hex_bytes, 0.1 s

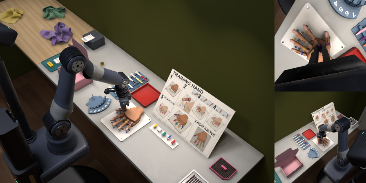R -87 1368 1190, 2 100 0, -23 0 97, 15. Base. Camera 1444, -1 72 70, 100 1 0

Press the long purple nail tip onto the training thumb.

8938788177FC802860E34800800800
